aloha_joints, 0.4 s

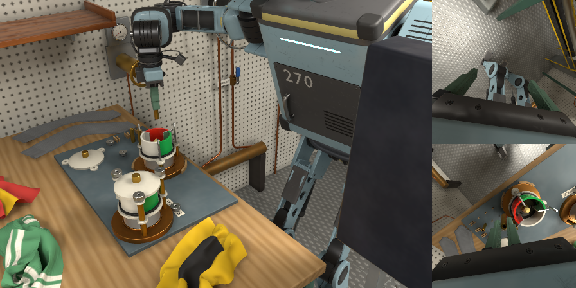R joints 85 81 -60 129 89 -96 -104, 358 -373 986, 0 0 -100, 48 88 0, 13. L joints -25 8 3 137 -156 84 -155, 153 222 708, 8 -29 -95, 37 -88 30, 110. Torso joints 449. Base. Camera 976 542 1487, -59 -63 -51, -72 69 -3
[-0.443, 0.137, 0.048, 2.385, -2.722, 1.462, -2.698, 1.00, 1.490, 1.412, -1.047, 2.251, 1.561, -1.668, -1.824, 0.12, 0.449, 0.000, 0.000, 0.000]

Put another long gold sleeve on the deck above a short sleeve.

[-0.444, 0.136, 0.047, 2.386, -2.723, 1.462, -2.698, 1.00, 1.520, 1.277, -1.021, 2.360, 1.587, -1.752, -1.947, 0.08, 0.449, 0.000, 0.000, 0.000]
